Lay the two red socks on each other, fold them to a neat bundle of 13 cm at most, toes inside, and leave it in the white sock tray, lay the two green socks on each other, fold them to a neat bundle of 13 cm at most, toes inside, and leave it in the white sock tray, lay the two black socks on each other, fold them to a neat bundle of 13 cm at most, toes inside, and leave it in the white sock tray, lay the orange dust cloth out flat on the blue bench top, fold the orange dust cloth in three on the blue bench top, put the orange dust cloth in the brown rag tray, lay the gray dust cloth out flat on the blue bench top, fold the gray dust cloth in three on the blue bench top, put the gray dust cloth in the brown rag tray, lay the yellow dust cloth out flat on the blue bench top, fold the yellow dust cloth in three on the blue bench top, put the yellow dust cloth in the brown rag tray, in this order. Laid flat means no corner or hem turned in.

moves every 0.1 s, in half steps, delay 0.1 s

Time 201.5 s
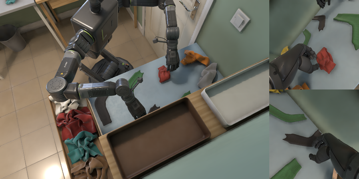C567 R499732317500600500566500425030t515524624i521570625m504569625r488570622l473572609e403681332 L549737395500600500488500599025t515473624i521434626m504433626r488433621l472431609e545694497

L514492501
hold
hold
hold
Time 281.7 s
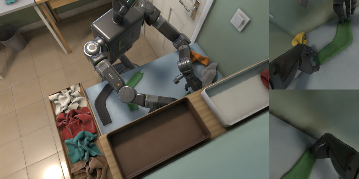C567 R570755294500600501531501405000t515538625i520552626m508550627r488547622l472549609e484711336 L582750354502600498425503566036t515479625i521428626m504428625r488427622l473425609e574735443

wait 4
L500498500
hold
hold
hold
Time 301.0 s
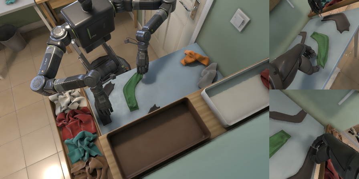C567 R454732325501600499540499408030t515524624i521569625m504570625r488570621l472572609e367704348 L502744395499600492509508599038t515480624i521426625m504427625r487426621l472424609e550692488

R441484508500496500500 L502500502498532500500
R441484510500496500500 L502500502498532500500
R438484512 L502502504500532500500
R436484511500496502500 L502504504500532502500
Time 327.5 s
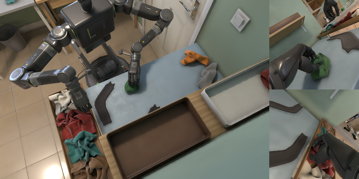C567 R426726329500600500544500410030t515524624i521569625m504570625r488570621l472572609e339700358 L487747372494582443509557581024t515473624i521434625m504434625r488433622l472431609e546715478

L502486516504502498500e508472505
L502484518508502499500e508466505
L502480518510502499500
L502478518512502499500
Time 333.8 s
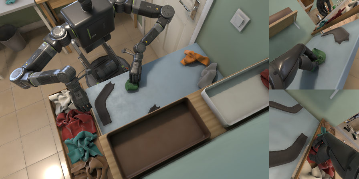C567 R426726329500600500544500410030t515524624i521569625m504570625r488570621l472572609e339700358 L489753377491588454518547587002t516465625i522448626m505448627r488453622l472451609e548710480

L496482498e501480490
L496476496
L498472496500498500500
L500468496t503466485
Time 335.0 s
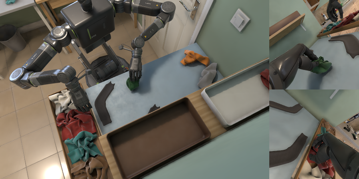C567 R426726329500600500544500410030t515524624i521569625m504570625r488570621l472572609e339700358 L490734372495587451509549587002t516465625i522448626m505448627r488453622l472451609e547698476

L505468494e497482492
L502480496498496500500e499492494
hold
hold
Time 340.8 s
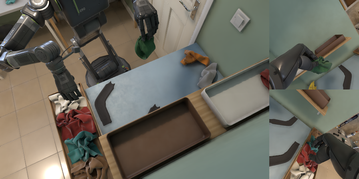C567 R426678328500600500544500410030t515524624i521569625m504570625r488570621l472572609e341656362 L506629366517581443477559577001t515465625i522448626m501450626r488453622l472451609e534645467

R500488504 Le492510485
R500494504e500500500 Le495512489
hold
hold
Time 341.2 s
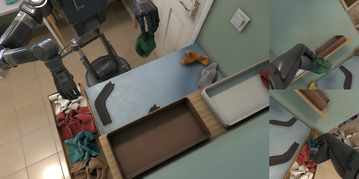C567 R426677328500600500544500410030t515524624i521569625m504570625r488570621l472572609e341655363 L506628366517581444477559578001t515465625i522448626m501450626r488453622l472451609e533647465

L502498504
hold
hold
B503500499
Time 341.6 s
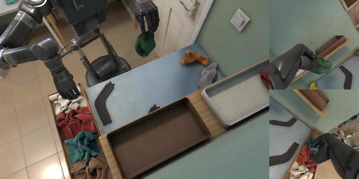C567 R426676328500600500544500410030t515524624i521569625m504570625r488570621l472572609e341655363 L506628366517581443477559577001t515465625i522448626m501450626r488453622l472451609e533647466

B511501495
B523502490
B535502486
B544502482
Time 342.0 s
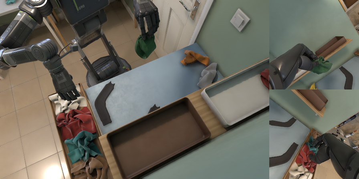C567 R426675326501600499543499410030t515524624i521569625m504570625r488570621l472572609e343655360 L507627363516580443478560577001t515465625i522448626m501450626r488453622l472451609e536647460

B550503480
B551503479
B551503479
B546502480
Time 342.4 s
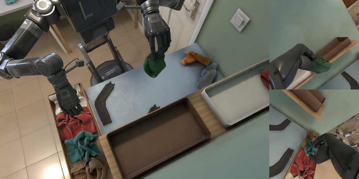C567 R432676308500600500538500407030t515524624i521569625m504570625r488570621l472572609e350655349 L516628340512581443483559579001t515465625i522448626m501450626r488453622l472451609e548647438

B538502484
B529502488
B518501492
hold
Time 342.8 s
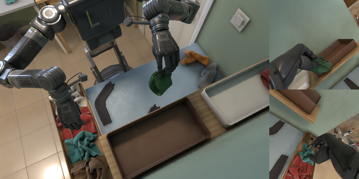C567 R435676294500600500533500405030t515524624i521569625m504570625r488570621l472572609e355655339 L520628321509581442487559580001t515465625i522448626m501450626r488453622l472451609e559647416

hold
hold
hold
hold
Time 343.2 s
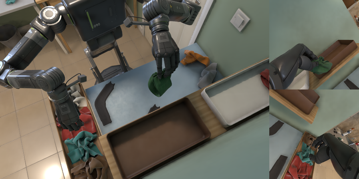C567 R434676295500600499532499405030t515524624i521569625m504570625r488570621l472572609e355655339 L519627322510580441487559579001t515465625i522448626m501450626r488453622l472451609e559647416

hold
hold
hold
hold
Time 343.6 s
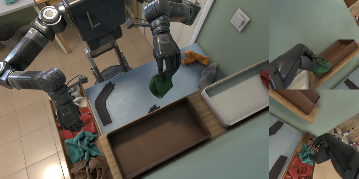C567 R435676293500600500532500405030t515524624i521569625m504570625r488570621l472572609e356655339 L520628320509581442487559580001t515465625i522448626m501450626r488453622l472451609e559647416

L518496500
R502498502 L541498490500498500500
L566500481502496500500
L577500476502496502500
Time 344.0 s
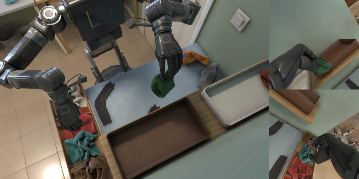C567 R435676294500600500532500405030t515524624i521569625m504570625r488570621l472572609e355655339 L523627320510581442487559580001t515465625i522448626m501450626r488453622l472451609e559647417

L585498477502496502500
L585498479502496500500
L585498481502494500500
L585500481502494500500
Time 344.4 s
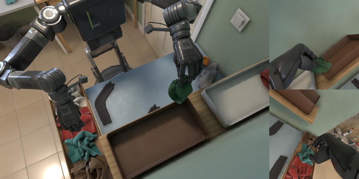C567 R435676294500600500532500405030t515524624i521569625m504570625r488570621l472572609e356655339 L539628315511582444484557581001t515465625i522448626m501450626r488453622l472451609e561647419

L582500483502494500500
L584500483502494500500
L582500485502494500500
L582502487502492500500
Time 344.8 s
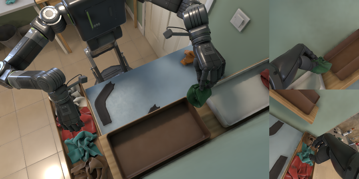C567 R435676294500600500532500405030t515524624i521569625m504570625r488570621l472572609e355655339 L558628310513584446480555581001t515465625i522448626m501450626r488453622l472451609e561646419

L582506489502492500500
L582514489502492500500e496486496
L584522489502492500500
L581526491504490500500
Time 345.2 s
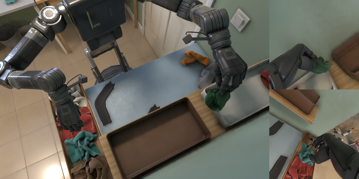C567 R435676294500600500532500405030t515524624i521569625m504570625r488570621l472572609e355655339 L572630307514585449477553581001t515465625i522448626m501450626r488453622l472451609e560644418

L575528494504492500500
L565526495502492500500
L551522497502494500500
L536514500502494500500
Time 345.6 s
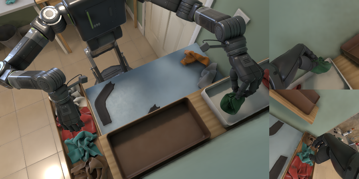C567 R435676294500600500532500405030t515524624i521569625m504570625r488570621l472572609e355655339 L587636305517586452472551581001t514465625i522448626m501450626r488453622l472451609e559643416

L522506502
hold
hold
hold
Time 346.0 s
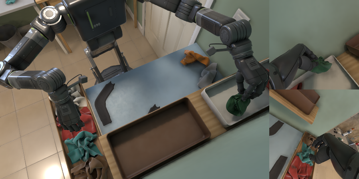C567 R435676294500600500532500405030t515524624i521569625m504570625r488570621l472572609e355655339 L593638304518587453470550581001t514465625i522448626m501450626r488453622l472451609e558642415

hold
hold
hold
hold
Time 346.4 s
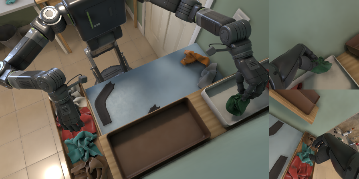C567 R435676294500600500532500405030t515524624i521569625m504570625r488570621l472572609e355655339 L593639304518587453470550581001t514465625i522448626m501450626r488453622l472451609e558642415

hold
hold
L500504502
L500510502
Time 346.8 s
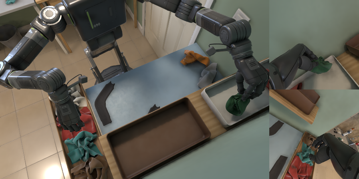C567 R435676294500600500532500405030t515524624i521569625m504570625r488570621l472572609e355655339 L593639304518587453470550581001t514465625i522448626m501450626r488453622l472451609e558642415

L500520500502498502500
L502524500504498502500
L500528500504498502500
L500526502504498502500
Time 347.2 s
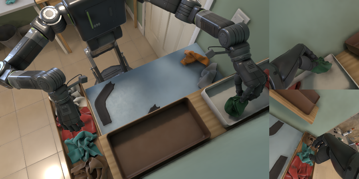C567 R435676294500600500532500405030t515524624i521569625m504570625r488570621l472572609e355655339 L593642304517587454469549582001t514465625i522448626m501450626r488453622l472451609e558644415

L502526504506498503500
L502526504506500503500
L499528506508500503500
L497528508510500503500
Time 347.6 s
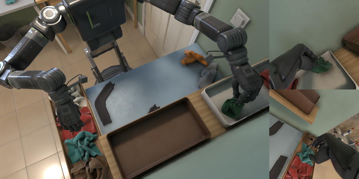C567 R435676294500600500532500405030t515524624i521569625m504570625r488570621l472572609e355655339 L593649304516589458467545583001t514465625i522448626m501450626r488453622l472451609e557646414

L495526512510500503500
L495524513510500503500
L494522515508500503500
L494522517508500503500
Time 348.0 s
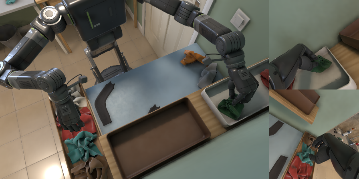C567 R435676294500600500532500405030t515524624i521569625m504570625r488570621l472572609e355655339 L592654306514592464466538586001t514465625i522448626m501450626r488453622l472451609e558648415

L492522521510500503500
L492520521510500505500
L492516521508500505500
L494514519508500503500
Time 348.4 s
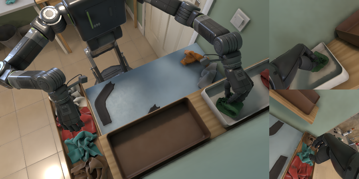C567 R435676294500600500532500405030t515524624i521569625m504570625r488570621l472572609e355655339 L590659309512595470466533588001t514465625i522448626m501450626r488453622l472451609e559650417

L494510515508500503500
L495508512506500503500
hold
hold
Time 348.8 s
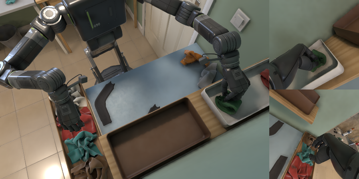C567 R435676294500600500532500405030t515524624i521569625m504570625r488570621l472572609e355655339 L589661312510596474465528589001t514465625i522448626m501450626r488453622l472451609e560650418

L500500504
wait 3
L500500504t504469487i497517493m503509495r500498500l500498501
L499500506t502484494i499503499m502500498r499490501l499493501
L499498508t501502499i499490500m501487500r500486500l499484501
L499498508t500509499i498486500m502485499r500485500l500481500
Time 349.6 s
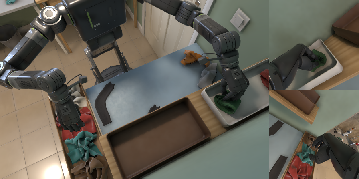C567 R435676294500600500532500405030t515524624i521569625m504570625r488570621l472572609e355655339 L589661312510596474465528589003t515465625i523447626m502447626r487448622l472447610e560650418

L499496510t500511499i498486498m502485499l501487500
L497496510t500509500i498488497m502489499r500492500l501493499
L497494510t500503500
L497494510i500499500m500499500
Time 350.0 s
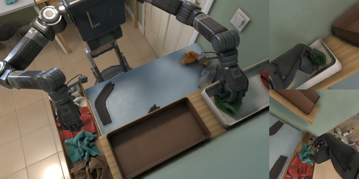C567 R435676294500600500532500405030t515524624i521569625m504570625r488570621l472572609e355655339 L588661314510596474465528589030t515475624i520430624m505430625r487434622l472430609e561651419

Lt500497500i501497501m499499500l500501500
Lt501491499i501501501m499501500
Lt501485496i500504499m500503499
Lt502483495i500508499m500504499
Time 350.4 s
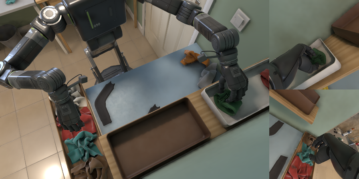C567 R435676294500600500532500405030t515524624i521569625m504570625r488570621l472572609e355655339 L588661314510596474465528589025t515470624i521429625m504430625r487433622l472431609e561651420

Lt501489497i500506499m500504499r500501500
L500498504t500496500i500502500m500502500l500501500
Lt499502501r500503500l500502500
Lt499504502i500500501l500503500
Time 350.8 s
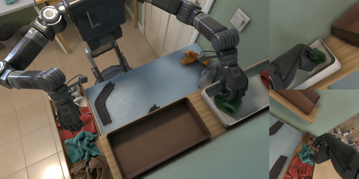C567 R435676294500600500532500405030t515524624i521569625m504570625r488570621l472572609e355655339 L588661314510596474465528589010t516459621i521434624m504434624r487434622l472432609e562651420

Lt499505502i500499501m500501501r500503500
Lt499505502i500498501m500500501
L500494502i500499500r500502500l501502500
L500488504m500501500
L500480504t500502501
